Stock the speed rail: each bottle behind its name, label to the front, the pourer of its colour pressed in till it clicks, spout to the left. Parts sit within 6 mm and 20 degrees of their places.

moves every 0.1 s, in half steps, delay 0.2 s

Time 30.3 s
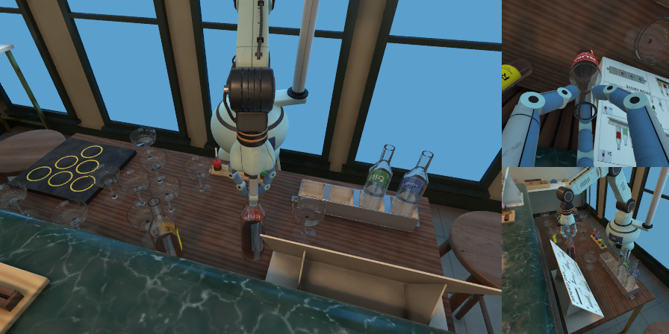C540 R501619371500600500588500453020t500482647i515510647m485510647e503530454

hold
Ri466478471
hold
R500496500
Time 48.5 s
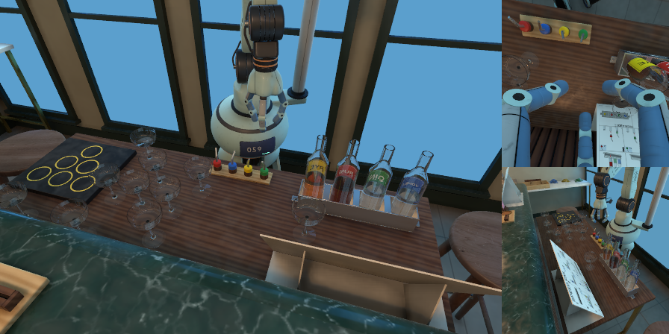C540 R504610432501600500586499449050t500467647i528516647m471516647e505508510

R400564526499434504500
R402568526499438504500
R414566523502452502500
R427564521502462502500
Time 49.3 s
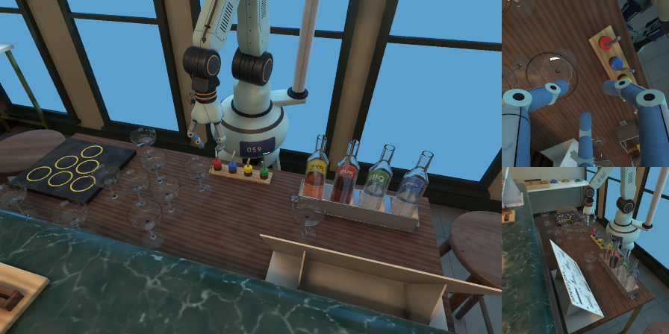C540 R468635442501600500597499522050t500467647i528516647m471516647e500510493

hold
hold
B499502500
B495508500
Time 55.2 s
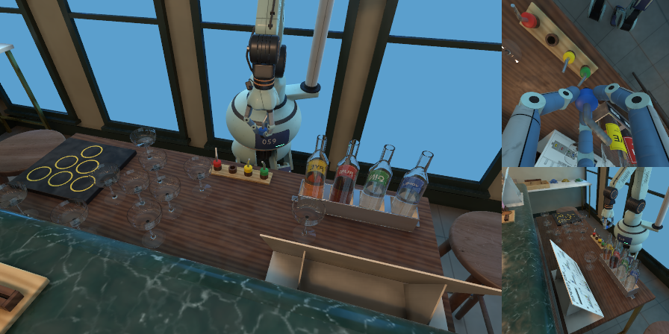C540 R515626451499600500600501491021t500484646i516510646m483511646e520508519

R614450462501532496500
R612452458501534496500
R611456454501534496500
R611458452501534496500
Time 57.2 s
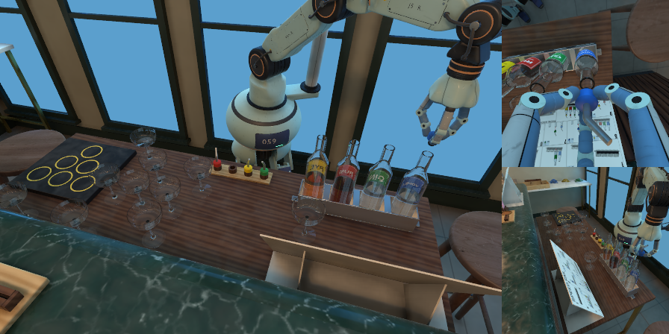C540 R610600400501600500557500418021t500484646i516510646m483511646e557540469

R500502500
R500510498500498500500
R500518498500496500500
R500522498500494500500
R500522498500494500500
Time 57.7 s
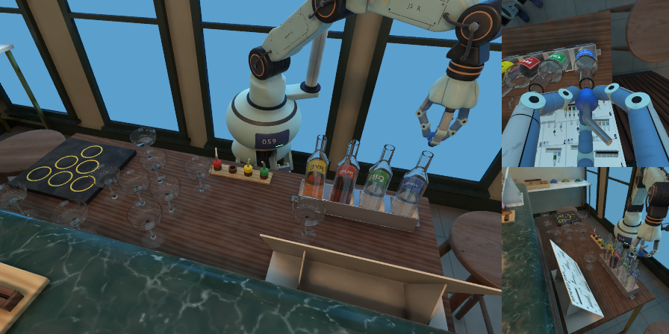C540 R610602400501600500558500418021t500483646i516510646m483511646e557540469

R500524498500496500500
R500524500
R500522500
R500522500
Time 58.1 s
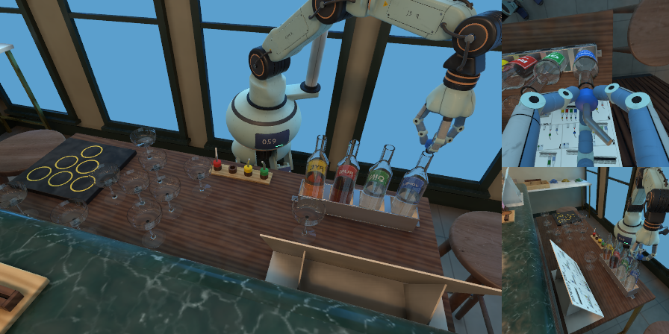C540 R610607400501600500560500420021t500483646i516510646m483511646e557541469

R500522500
R500522500t499527484i466482473
R500518500
R500514500
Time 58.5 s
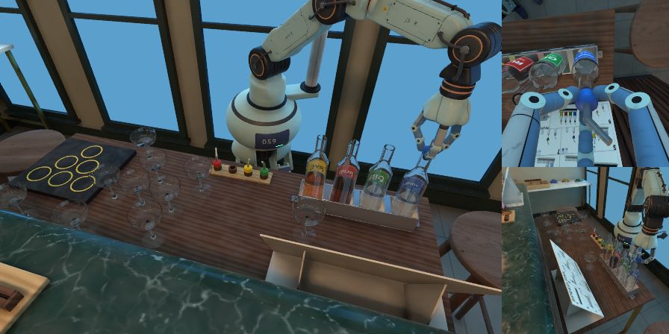C540 R610611400501600500560499420021t500484645i516510645m483511646e557541469

R500508500
R500502500
R502500500
R502496500
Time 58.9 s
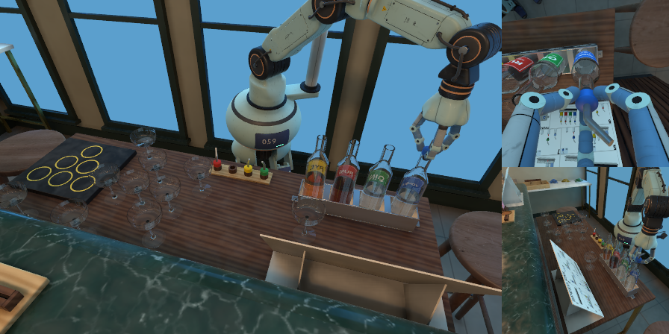C540 R610611400501600500560499420021t500484645i516510645m483511646e557541469

R500496500
hold
hold
R500498500t500514493i481490489m520488489
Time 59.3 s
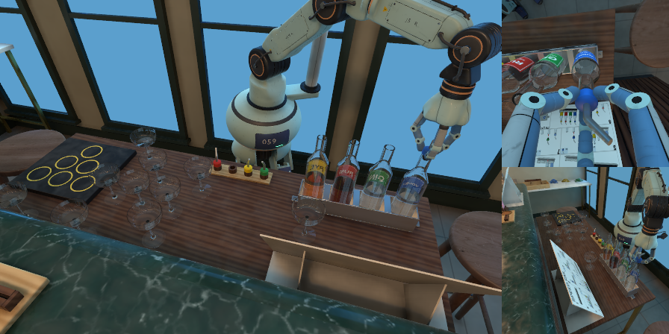C540 R610611400500600500560500420021t500484646i516510645m482510646e557541469

Rt500500499i499500500m501500500
R500500500t500498500i502501500m498501500
Rt500496500i503502500m497502500
Rt500490500i508504500m492504500
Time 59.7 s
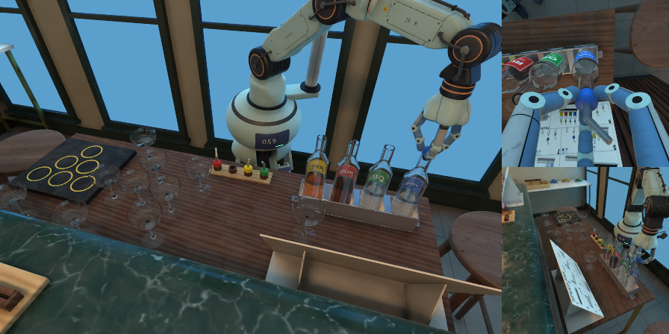C540 R610610400501600500560500420024t500482646i517511646m481511646e557541469

Rt500488500i509505500m491505500
Rt500492500i506503500m495503500
Rm499501500
R500496500t500497500i503501500m498501500
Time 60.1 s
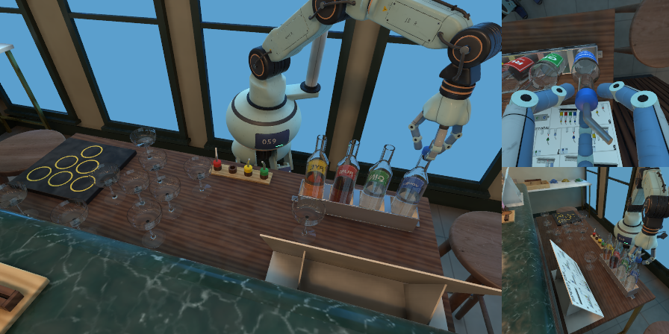C540 R610611400501600500560500420043t500471646i525515646m474515646e557541469

R500480500500500502500
R500460502
R500440502
R498430504
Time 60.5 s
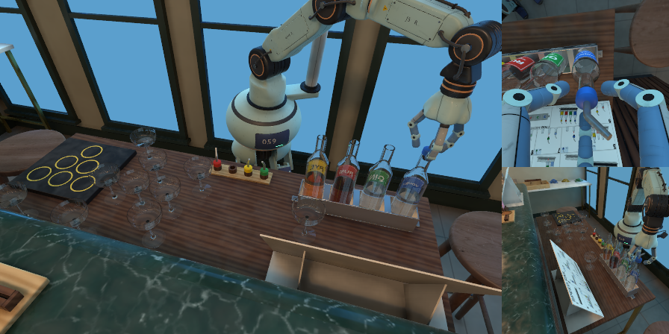C540 R610607400500600500560500420049t500468646i528516646m472516646e557541469

R481440520500502500500
R463460540500506500500
R442482559502508500500
R426498575502510500500
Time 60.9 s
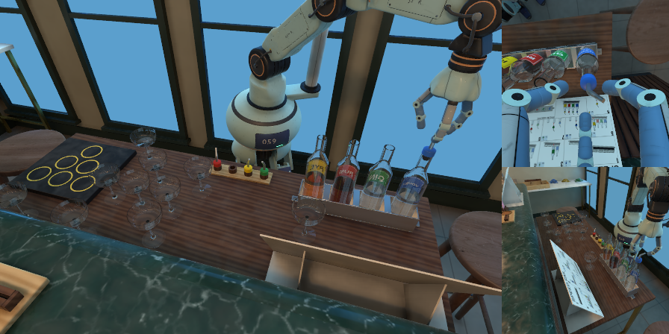C540 R607594403500600500559500420050t500467646i528516646m471517646e553534474

R415514578500514500500
R412528577500516502500
R410540571502518502500
R409546565502518500500
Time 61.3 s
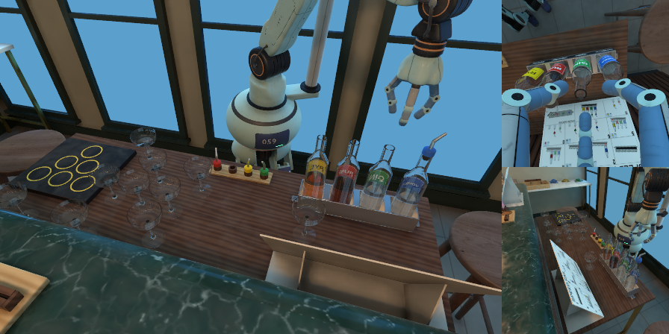C540 R591595419500600499552499414050t500467646i528516646m471517646e538518491

R408550559502518500500
R406554555502520502500
R407556547502520502500
R406558540502520500500
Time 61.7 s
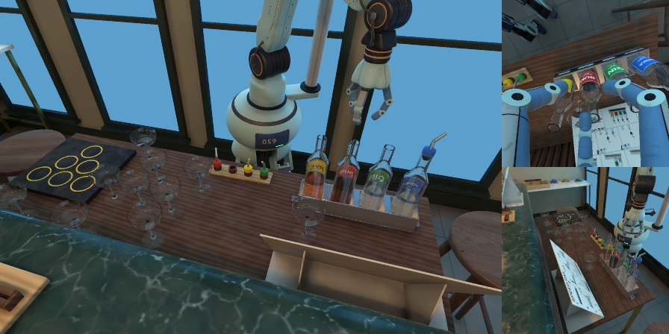C540 R570606433500600500539499408050t500467646i528516646m471517646e527511504

R402562538500520500500
R403562534500518502500
R402564528500518502500
R402564522502518502500
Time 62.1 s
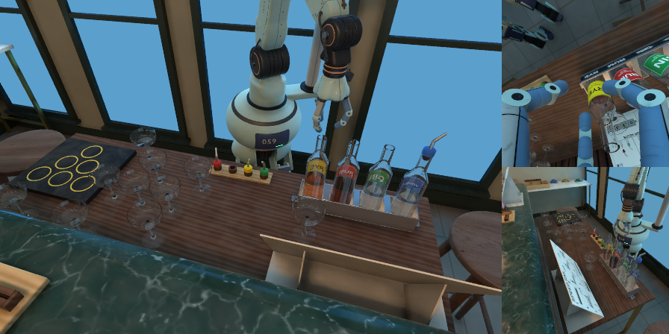C540 R549619442501600500524500403050t500467646i528516646m471517646e521509511

R401564516502516502500
R400564511500514502500
R405560504500512502500
R417554500500510502500
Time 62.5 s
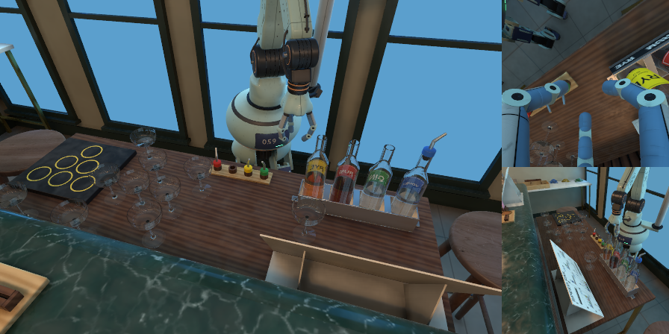C540 R528634447501600501512500401050t500467646i528516646m471517646e520510508

R442544497500506502500
R464532497
R484518498
R496506498500500502500
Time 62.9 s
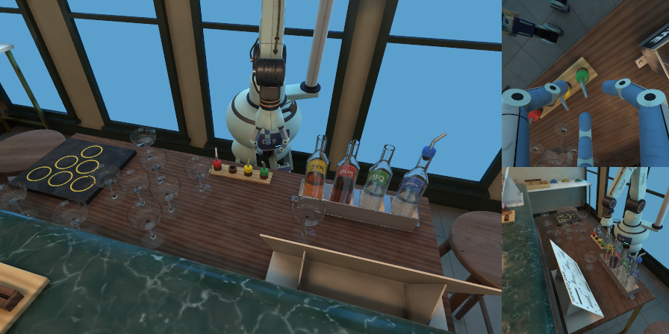C540 R512644448501600501505501400050t500467646i528516646m471517646e518512499

hold
hold
hold
hold
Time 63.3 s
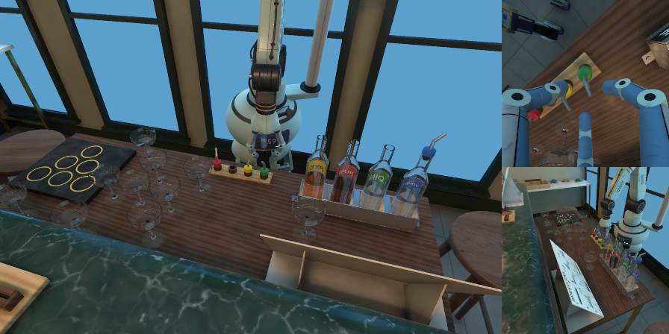C540 R511646447500600500505500400050t500467646i528516646m471517646e518513498

R500516502t500501500i498499500m503499500
R499532504t500506499i492495498m509495498
R500548502t500504500i497498500m504498500
R500558500i496498499m504497499
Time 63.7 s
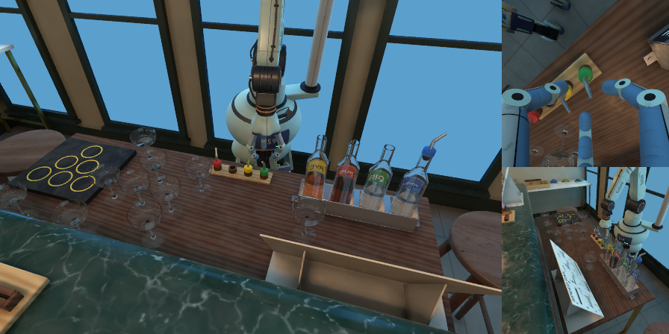C540 R511649448500600501505501400045t500469646i526515646m474515646e518514495

R500560498498500500500t500512496i485491494m515491494
R500560500t500503499i495497499m505497499
R500548500t500510497i488493496m512493496
R500536500t500493503i509506504m490506504
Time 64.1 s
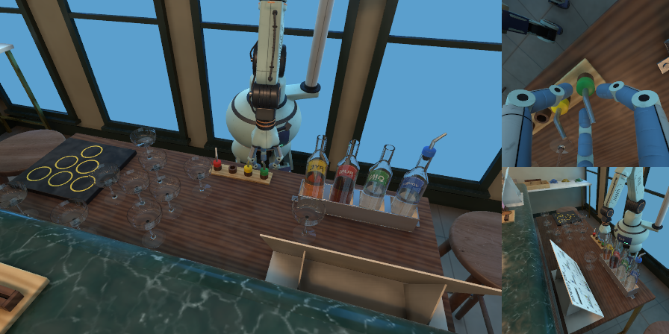C540 R511662448500600500505500400022t500478644i516509643m485509643e517520482

R502518502i509506504
R501516504t500499501i500502502m500502502
Rt500505499i495498499m505497499
Ri492495497m509495497
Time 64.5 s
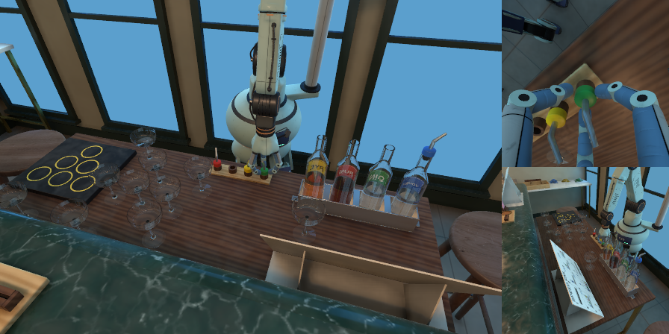C540 R511667448500600500505500400035t500473646i522513646m478513646e516523477

Rt500502501i500500502m500500502
Rt500501500i498499500m502499500
Rt500513494i483491491m517491491
Rt500523487i471483479m530483479
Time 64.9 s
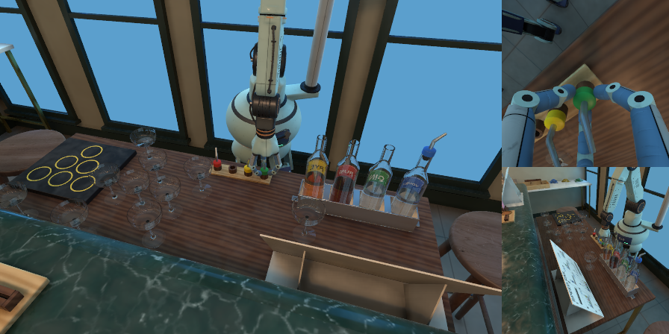C540 R511667448500600500505500400027t500478646i518510646m482510646e516523477

Rt500526485i468482475m532482475
hold
Ri470483477m530482476
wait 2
R500480500
R502456500
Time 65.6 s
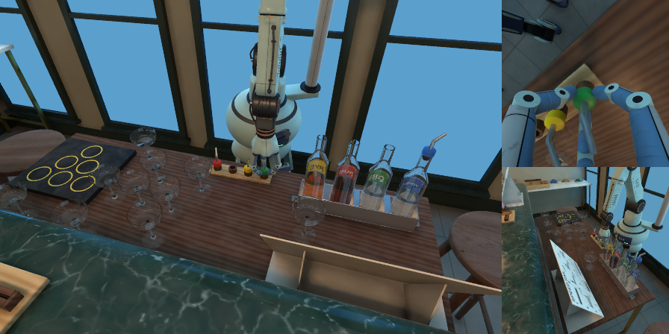C540 R511667448500600500505500400021t500480644i516509644m484509644e516523477

R516432502500490500500
R534416502502476500500
R554406501502466500500
R569404499500458500500
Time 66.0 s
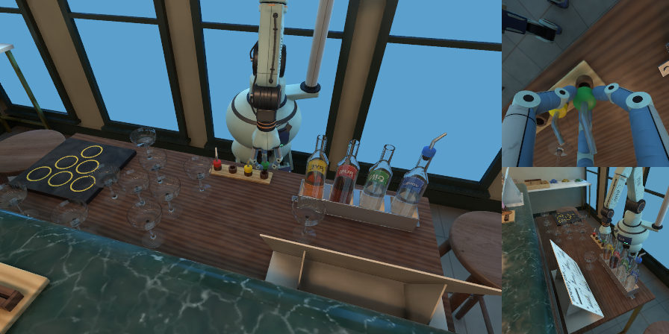C540 R514656448500600500511500401021t500480644i516509644m484509644e519515491

R577406494500450500500
R584408490502446500500
R585414485502442500500
R585418479502438498500
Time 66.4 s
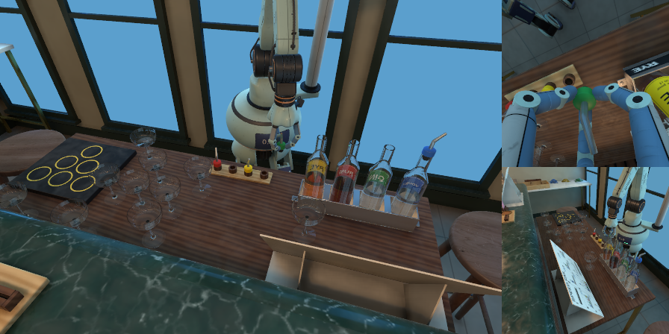C540 R529635447499600499543500410021t500480644i516509644m484509644e521510509

R588420471502436498500
R589424463502436498500
R591432453502436498500
R590440443500438498500
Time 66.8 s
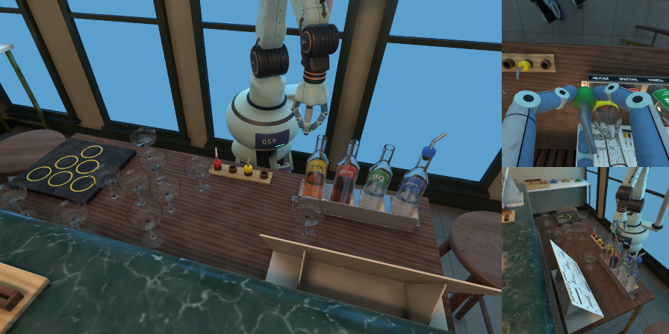C540 R547617442499600500579501439021t500480644i516509644m485509644e522509511

R587450432500440500500
R586460426500442500500
R587470418500448498500
R585478416500452498500
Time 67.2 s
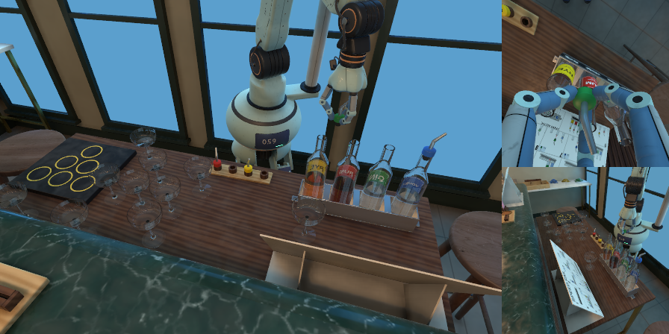C540 R566604429499600500598501481021t500480644i516509644m485509644e529513499

R577488421500460498500
R565496434498470498500
R548504452498480500500
R530510472498490500500
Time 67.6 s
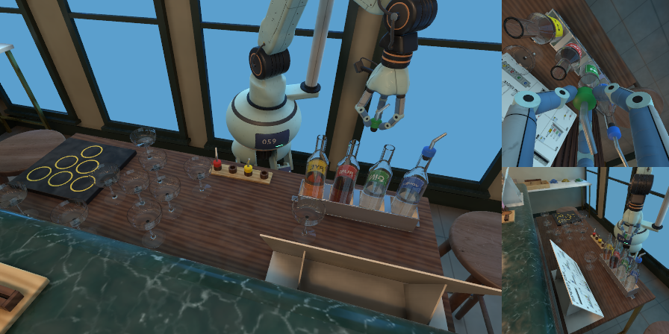C540 R584599412500600501599500514021t500480644i516509644m485509644e540523483

R514508488
hold
hold
R500510500
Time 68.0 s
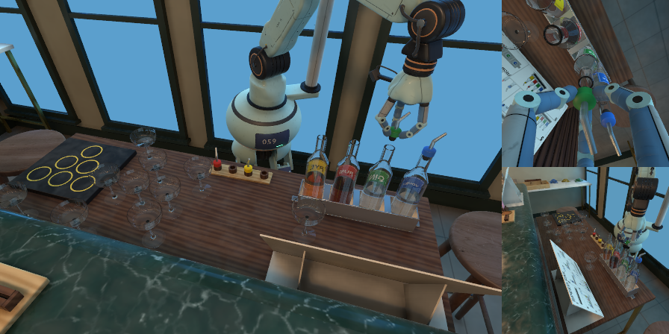C540 R589601406499600500598500521021t500480644i516509644m485509644e543526479

R502520500
R502522502
R502522502
R500522500
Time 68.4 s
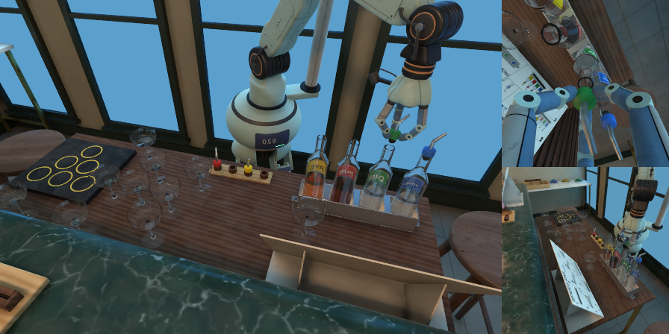C540 R589604406500600500598500521021t500480644i516509644m485509644e544526479

R500522500
R500522500
R500522500
R500522500
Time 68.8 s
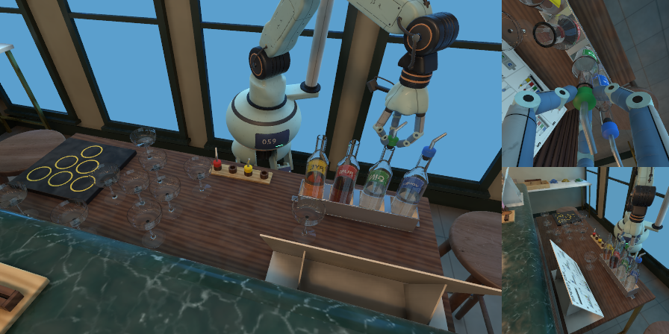C540 R589608406500600500598500520021t500480644i516509644m485509644e544527478

R500520500
R500518500
Rt500523487i470484477m530481476
R502510500t500524486i470483478m530483477
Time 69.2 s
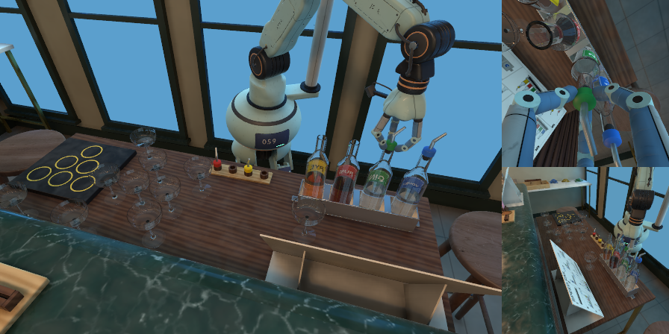C540 R589611406500600499598500520021t500480644i516509644m485509644e544527478

R502504500
R500500500
R500498500
hold
